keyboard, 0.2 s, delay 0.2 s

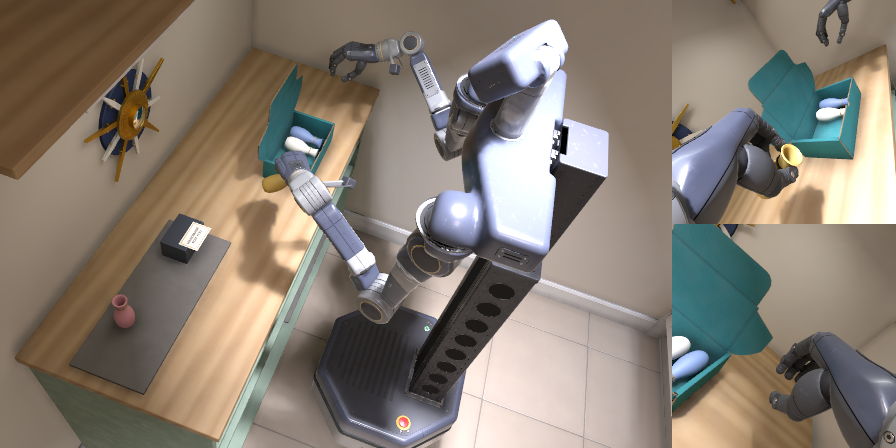R 165 1058 1395, -42 91 5, -90 -42 11, 24, tips 15 27 124, 21 66 125, 4 66 126, -12 67 122, -28 69 109. L 47 1070 977, -9 92 39, 28 40 -87, 7, tips 15 -29 124, 16 -57 125, 7 -45 62, -10 -43 56, -22 -42 51. Base. Camera 1234, 11 78 61, 99 -14 0

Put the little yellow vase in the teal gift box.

L> d9 f7 w33 k5 e6 j4 x7
